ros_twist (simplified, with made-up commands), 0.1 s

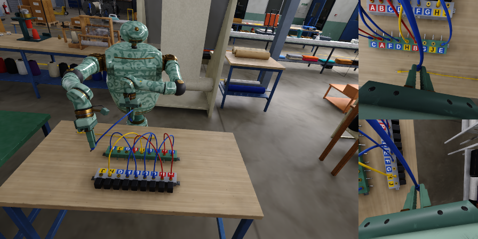R 700 -217 306, 36 12 -92, 93 -9 36, 10. L 405 -51 228, 20 0 -98, -38 -92 -8, 11. Base. Camera 1362 -62 870, -79 25 -56, 25 96 9

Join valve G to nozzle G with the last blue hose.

right_twist: {linear: {x: -0.027, y: 0.031, z: 0.011}, angular: {x: 0.19, y: -0.01, z: -0.13}}
right_gripper: {position: 0.000}
left_twist: {linear: {x: 0.043, y: -0.029, z: 0.006}, angular: {x: -0.06, y: -0.16, z: 0.05}}
left_gripper: {position: 0.000}
cmd_vel: {linear: {x: 0.000, y: 0.000}, angular: {z: 0.00}}
